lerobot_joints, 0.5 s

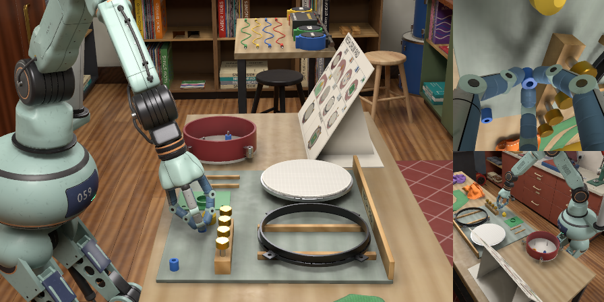R joints 29 27 104 31 26 -55, 497 -242 904, 34 -1 -94, 94 0 34, 13, tips 0 -13 146, 12 7 146, -13 8 146. Torso joints 249. Base. Camera 995 -1306 1538, -35 86 -38, 93 37 -3
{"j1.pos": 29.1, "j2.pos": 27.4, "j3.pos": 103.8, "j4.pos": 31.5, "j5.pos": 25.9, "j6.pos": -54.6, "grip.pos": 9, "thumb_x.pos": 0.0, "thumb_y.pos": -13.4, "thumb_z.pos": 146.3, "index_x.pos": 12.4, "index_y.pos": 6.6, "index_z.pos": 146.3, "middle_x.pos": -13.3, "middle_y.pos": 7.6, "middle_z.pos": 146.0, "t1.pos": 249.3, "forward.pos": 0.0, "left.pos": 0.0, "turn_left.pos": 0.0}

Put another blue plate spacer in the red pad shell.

{"j1.pos": 29.4, "j2.pos": 24.2, "j3.pos": 102.8, "j4.pos": 27.7, "j5.pos": 29.6, "j6.pos": -50.6, "grip.pos": 0, "thumb_x.pos": 0.0, "thumb_y.pos": -6.0, "thumb_z.pos": 142.7, "index_x.pos": 2.8, "index_y.pos": 1.7, "index_z.pos": 141.2, "middle_x.pos": -4.0, "middle_y.pos": 3.0, "middle_z.pos": 141.2, "t1.pos": 249.2, "forward.pos": 0.0, "left.pos": 0.0, "turn_left.pos": 0.0}
